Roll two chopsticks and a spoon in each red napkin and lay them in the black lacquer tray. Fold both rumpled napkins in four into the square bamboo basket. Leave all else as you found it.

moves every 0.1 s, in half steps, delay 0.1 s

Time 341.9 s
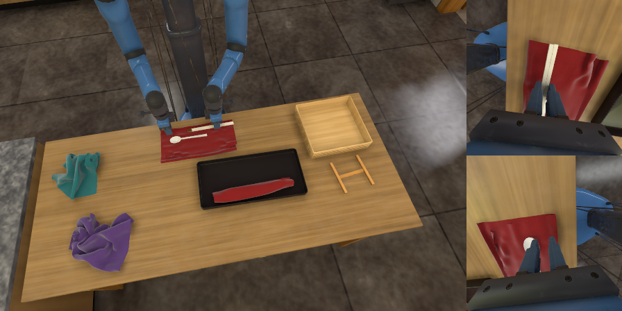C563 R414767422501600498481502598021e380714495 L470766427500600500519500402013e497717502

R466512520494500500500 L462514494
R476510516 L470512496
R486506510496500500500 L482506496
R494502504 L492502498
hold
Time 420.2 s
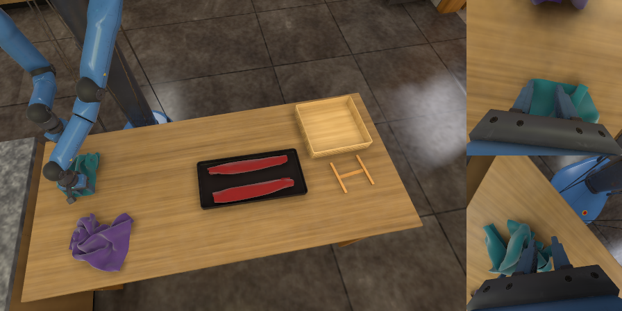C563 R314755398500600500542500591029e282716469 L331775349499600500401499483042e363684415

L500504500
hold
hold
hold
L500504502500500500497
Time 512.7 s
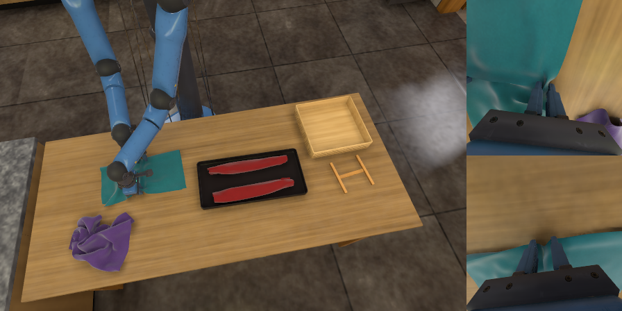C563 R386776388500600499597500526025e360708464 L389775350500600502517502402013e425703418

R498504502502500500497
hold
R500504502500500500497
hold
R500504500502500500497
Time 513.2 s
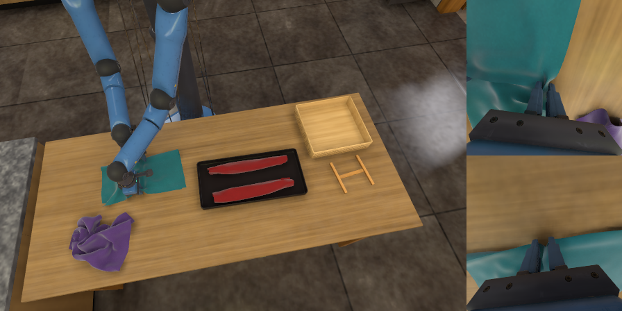C563 R385776388500600499597500526019e360708464 L389775350500600502517502402013e425703418

hold
R500504502500500500497
hold
R498504500502500500497
hold
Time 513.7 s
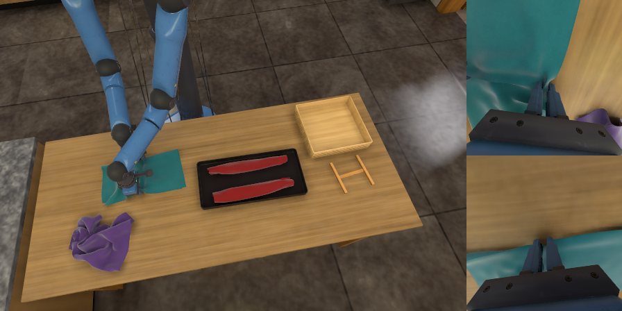C563 R386776388501600500597500526011e360707463 L389775350500600502517502402013e425703418

R498504500500500502497
hold
R500506502502500500497
hold
hold
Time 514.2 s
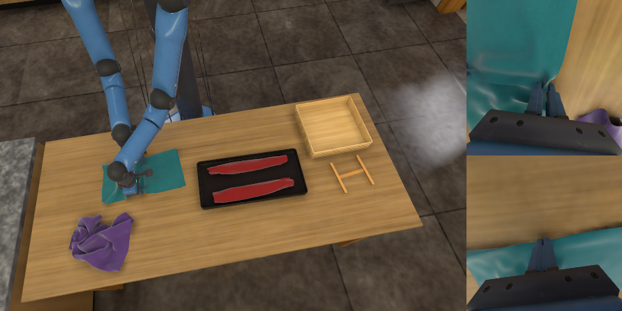C563 R386775388500600500597500526002e360707463 L389775350500600502517502402013e425703418

hold
hold
R498506502500500500497 L500504498500500500496
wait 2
R498506502502500500504
L500504500500500500504
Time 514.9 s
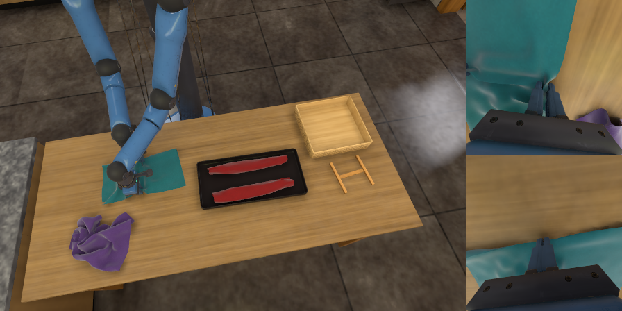C563 R386775388501600499597500526002e360708463 L389775349500600502517502402012e425703418

hold
hold
R498502502 L502500500
R498500502 L502494500
R498494500 L500486498
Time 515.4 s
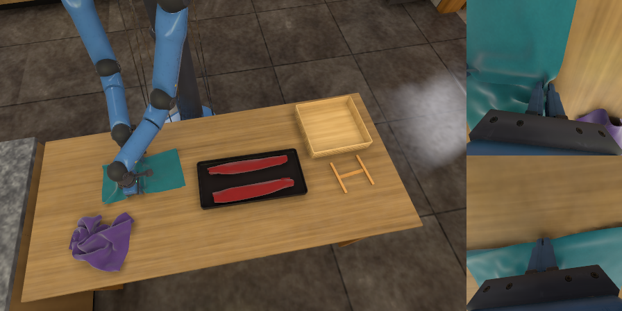C563 R385775388501600500597499526002e360708463 L389775350500600502517502402011e426703418

R500486500 L500478500498500500500
R500482500 L502472500
R500480502 L502472502
R500482502 L502472502
R500482500 L502472500
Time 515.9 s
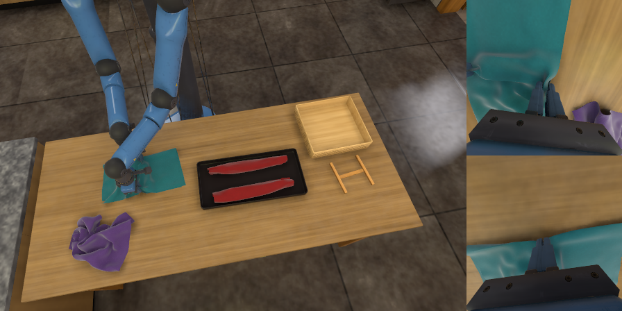C563 R385771388500600500597500526002e360708464 L389768350500600501517501401011e426704420

R500484500 L502474500498500500500
R500484500 L500476500
R500488500 L500482500
R500492500 L500486500
hold
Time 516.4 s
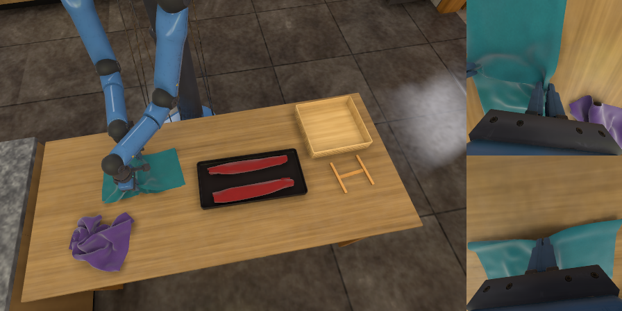C563 R385767388500600500597500526002e360708464 L390762350500600500517500401011e427704421

hold
hold
hold
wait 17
R500490502 L500490500
R500480502500502502500 L498480500
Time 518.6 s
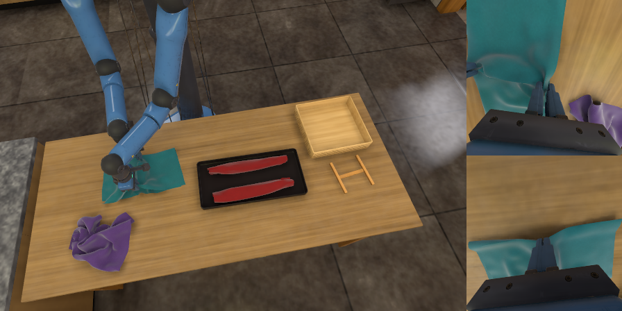C563 R385767388500600500597500526002e360708464 L390762350500600500517500401011e427704420

R498466504500504502500 L498466502
R496454502500504500500 L498454504500498500500
R490448502500500502500 L500448504500492502500
R486448502498494506500 L502448504498488504500
R478450500496484512500 L504450506498480508500
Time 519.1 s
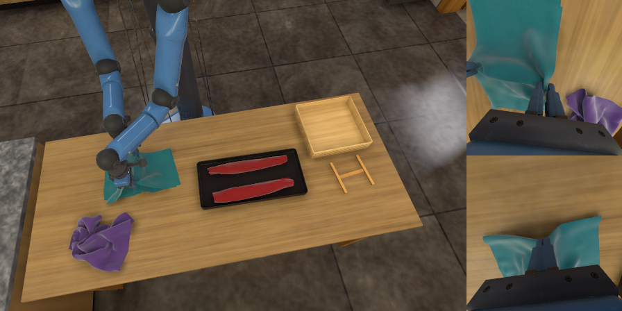C563 R384757388499600500597501524002e360708464 L389752350499600500520500402011e426704420

R474452500496476516500 L508450508498474510500
R472452498496472516500 L510452510496472512500
R472454498496470516500 L508456510496472512500
R468460496494470514500 L504462512496470510500
R466468494492470512500 L500468514494470510500
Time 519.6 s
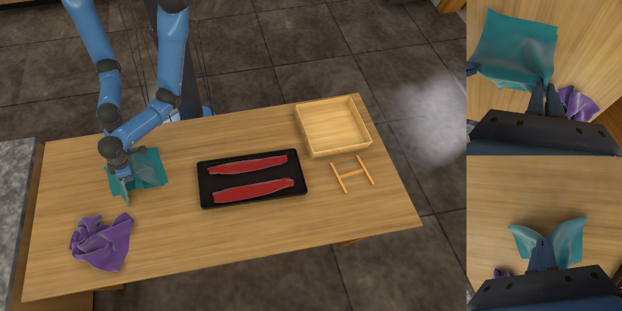C563 R377744388488599494588514545002e360708464 L391739352490599495542500409011e430707423

R466476494492470510500 L496474518492470508500
R466480494492470510500 L494480520492470508500
R464482494492470510500 L494482520492470508500
R466482492490470508500 L496484522492470506500
R466482492490470508500 L496484522492470506500
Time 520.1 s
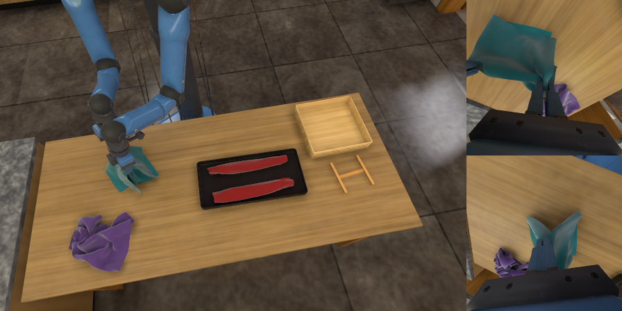C563 R367737386482596480568527568002e357710469 L390732357485597483569498427011e432711432

R466482494492468508500 L496482520492470508500
R466482492492468508500 L494482520492470508500
R466484492490470508500 L494482520492468508500
R466484492490472508500 L496484520492470508500
R470484494492472508500 L498484518494474506500
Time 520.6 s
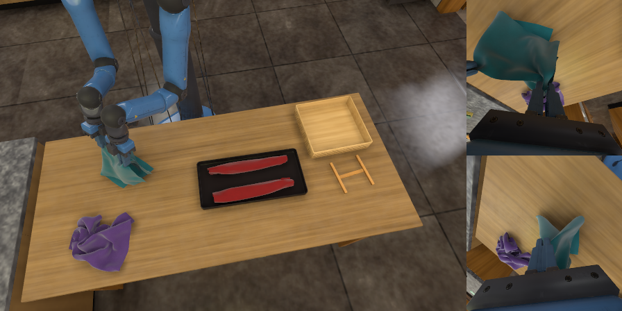C563 R358733384483593468546536581002e354712473 L389727363484595472586499448011e433713438

R478488496494480506500 L498488514496480504500
R486492498496488504500 L498492508496486502500
R494496498498494502500
L500500502
hold
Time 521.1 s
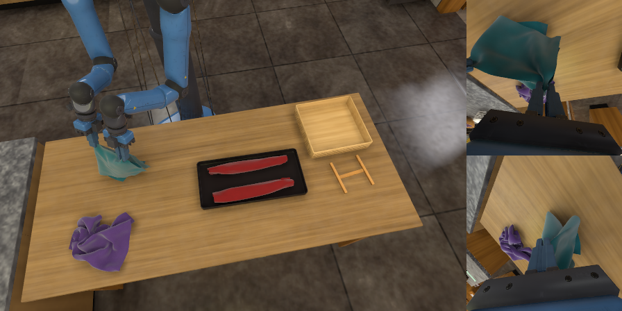C563 R353730382484591461530542585002e351713476 L388725366486593465593500463011e434714442

hold
hold
R500498502
R500492502e500492500 L500492500e500492500
R500478500e500478500 L500476500e500478500
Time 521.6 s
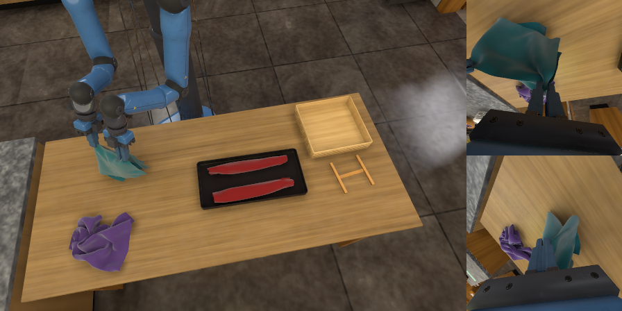C563 R353730383484591461531542585002e351712476 L388725366486593465593500463011e434713442

R500462500e500464498 L500460500e500464498
R500450502e500458496 L500450502e498458496
R500448502e500458496 L500450502e498458496
R500454500e500460498 L500456500e500460498
R500462500e500460500 L500460500e500460500
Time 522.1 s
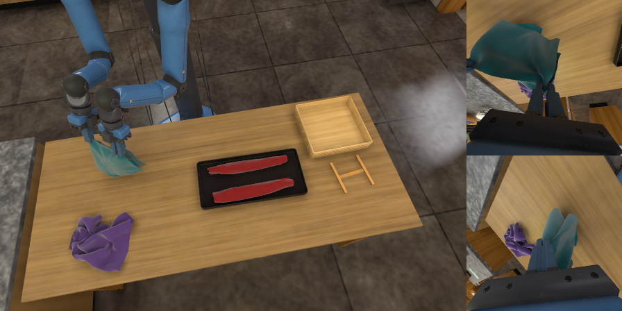C563 R353718383484591461531542585002e352702475 L388713366486593465593500463011e434702441

R500462500e500460500 L500460500e500460500
R500464500e500460502 L500464500e502462502
R500476500e500466506 L500478500e506466506
hold
hold
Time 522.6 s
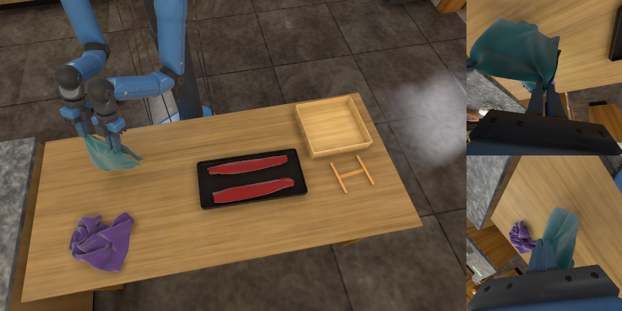C563 R353710382484591461531542585002e351693476 L388705366486593465593500463011e434693442

hold
hold
hold
hold
hold
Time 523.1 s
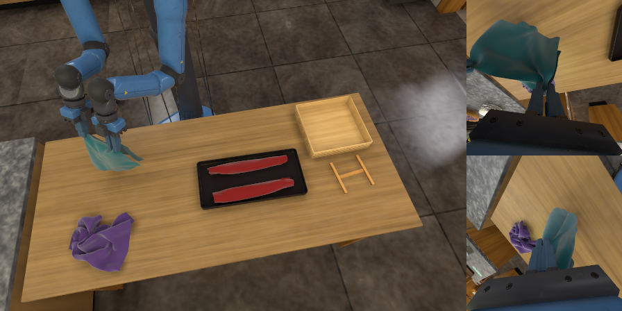C563 R353710382484591461531542585002e351693476 L388705366486593465593500463011e434694442

hold
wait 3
B499502501
B499505502
B498508504
B496512506
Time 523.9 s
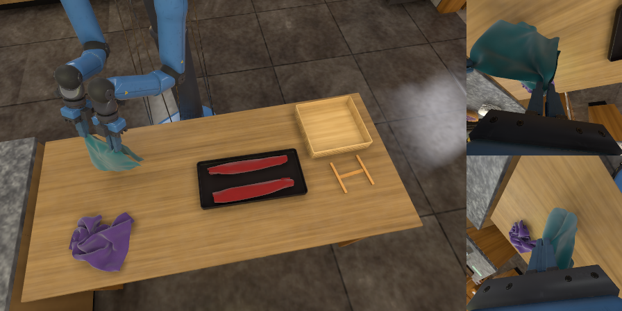C563 R355710382485591461530542585002e354693475 L390705366487593465593500463011e436694442

B495516508
L504498500500500502500 B494519509
L504498500 B493522511
B491526513
B491529514
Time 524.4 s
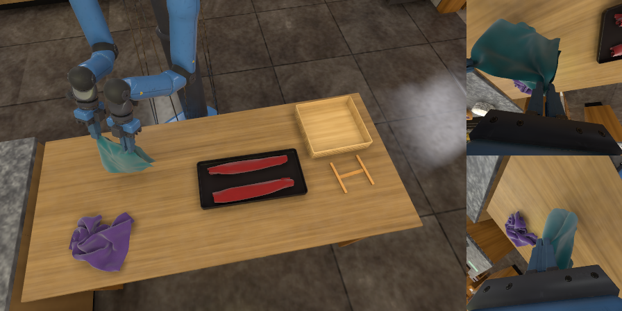C563 R370710380486591460527542586002e366693473 L405705364487593465594500467011e451694442

B490532516
B489534517
B488537518
B487540520
B486542521
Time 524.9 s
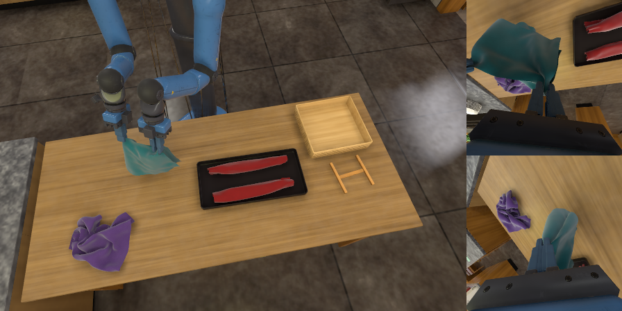C563 R394710377488591459522542588002e383693470 L430705364489593464596500472011e469694444

B485544522
B485546523
B485547524
B484548524
B483550525
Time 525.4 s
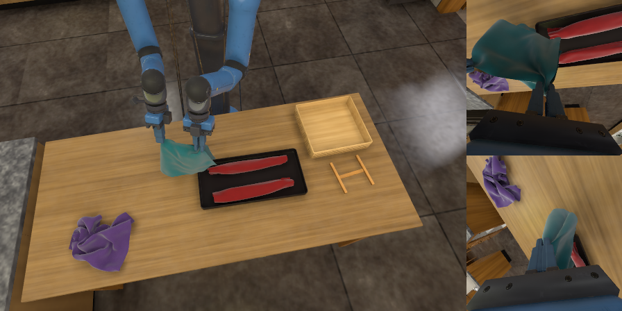C563 R434710375492591458514542590002e418693467 L472705366493593463598500481011e506694450

B483551525
B483552526
B483553526
B483553526
B483552526
